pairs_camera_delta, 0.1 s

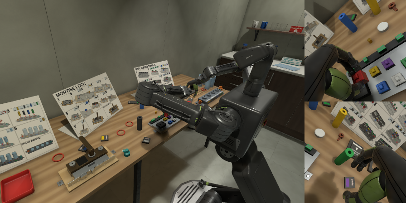R 286 -56 1222, -6 87 49, -71 -38 59, 50, tips 15 14 124, 24 80 126, 6 80 125, -10 40 66, -21 39 60. L 97 73 1085, -6 87 50, 70 39 -59, 17, tips 16 -31 123, 24 -63 125, 6 -63 124, -10 -43 56, -22 -42 51. Base. Camera 703, 7 -86 -50

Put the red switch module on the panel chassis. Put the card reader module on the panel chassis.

R: position x=+1 y=+0 z=-1 rotation rx=+0.1 ry=+0.0 rz=+0.0 grip=+1 thumb thumb_x=+0 thumb_y=+0 thumb_z=+0 index index_x=+0 index_y=+1 index_z=+0 middle middle_x=+0 middle_y=+1 middle_z=+0 ring ring_x=+0 ring_y=+0 ring_z=+0 little little_x=+0 little_y=+0 little_z=+0 | L: position x=+1 y=+0 z=-1 rotation rx=+0.1 ry=+0.1 rz=+0.0 grip=-15 thumb thumb_x=+1 thumb_y=-18 thumb_z=-6 index index_x=-1 index_y=+9 index_z=-3 middle middle_x=+0 middle_y=+8 middle_z=-4 ring ring_x=+0 ring_y=+0 ring_z=+0 little little_x=+0 little_y=+0 little_z=+0 | base forward=+0 left=-32 turn_left=+0.1
